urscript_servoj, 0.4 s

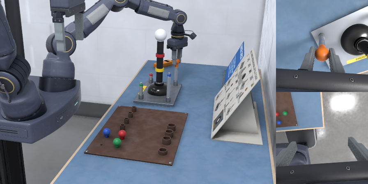R joints -6 2 -11 70 -20 106 -11, 366 -374 1229, 0 0 -100, 0 -100 0, 110. L joints 40 46 13 52 -28 73 -55, 517 561 903, 0 0 -100, -49 -87 0, 28. Torso joints 500. Base. Camera 774 -1291 1482, -22 90 -37, 97 24 1
servoj([-0.1009, 0.0271, -0.1919, 1.2213, -0.3571, 1.8435, -0.1968]) # right
rq_move(0) # right
servoj([0.7016, 0.8078, 0.2309, 0.9016, -0.4811, 1.2811, -0.9648]) # left
rq_move(190) # left
set_torso([0.500])
set_base([0.000, 0.000, 0.0000])

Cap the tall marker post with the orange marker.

servoj([0.7032, 0.8152, 0.2292, 0.9014, -0.4814, 1.2746, -0.9653]) # left
rq_move(134) # left
set_base([0.000, 0.000, 0.0002])
